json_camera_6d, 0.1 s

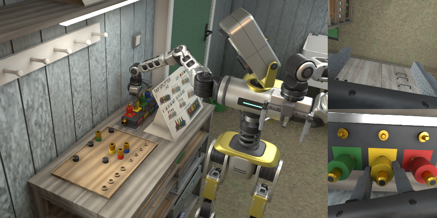R -162 -37 1915, -6 86 51, -19 49 -85, 35. L 353 67 999, -6 86 51, 90 27 -35, 110. Base. Camera 1857, 6 -86 -51
{"right": {"position": [-0.162, -0.037, 1.915], "rotation": [0.980, 0.144, -0.135, -0.189, 0.493, -0.849], "gripper": 0.035}, "left": {"position": [0.353, 0.067, 0.999], "rotation": [0.441, -0.435, 0.785, 0.896, 0.270, -0.353], "gripper": 0.110}, "base": [0.000, 0.000, 0.000]}

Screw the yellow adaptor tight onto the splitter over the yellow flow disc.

{"right": {"position": [-0.161, -0.036, 1.915], "rotation": [0.801, 0.346, -0.489, -0.596, 0.379, -0.708], "gripper": 0.026}, "left": {"position": [0.354, 0.067, 0.999], "rotation": [0.441, -0.434, 0.786, 0.896, 0.270, -0.353], "gripper": 0.110}, "base": [0.000, 0.000, 0.000]}
